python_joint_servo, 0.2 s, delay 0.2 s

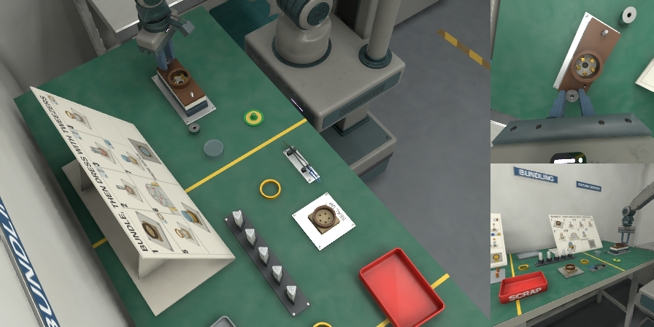R joints 2 5 -6 121 0 54 -130, 433 -57 71, 0 -1 -100, 86 51 0, 24. Torso joints 345. Camera 697 758 980, -25 -44 -86, -83 56 -5
arm.servo_j([0.043, 0.093, -0.111, 2.111, 0.004, 0.937, -2.266])
arm.gripper.move(0.024)
torso.move(0.345)

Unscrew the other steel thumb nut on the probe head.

arm.servo_j([0.083, 0.091, -0.066, 2.112, 0.001, 0.932, -2.897])
arm.gripper.move(0.019)
